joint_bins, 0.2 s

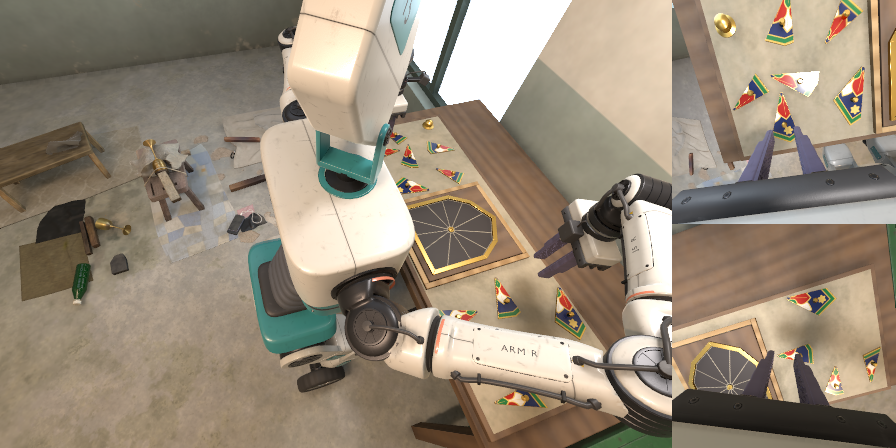R joints 120 35 -112 88 -66 87 -107, 496 -192 158, -1 0 -100, -42 -91 0, 36. L joints 96 84 -84 128 98 -99 43, 324 354 100, 0 0 -100, -3 -100 0, 36. Torso joints 277. Base. Camera -64 -324 795, 18 49 -85, 96 -29 3

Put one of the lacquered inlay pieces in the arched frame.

115 133 119 103 121 122 113 72 125 129 126 129 125 131 128 72 128 128 128 128
